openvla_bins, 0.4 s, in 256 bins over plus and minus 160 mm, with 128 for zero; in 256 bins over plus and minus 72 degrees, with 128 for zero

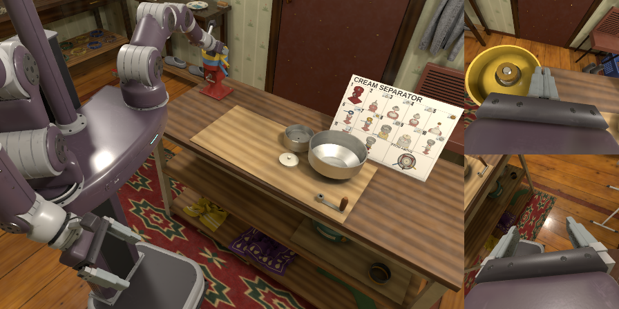R -219 221 678, 67 55 49, -1 68 -74, 94. L -35 -492 1553, 51 1 86, 79 39 -48, 4. Base. Camera 933, 1 -74 -68

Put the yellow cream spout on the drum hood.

128 128 128 128 128 128 255 129 128 128 128 128 128 42 128 128 128
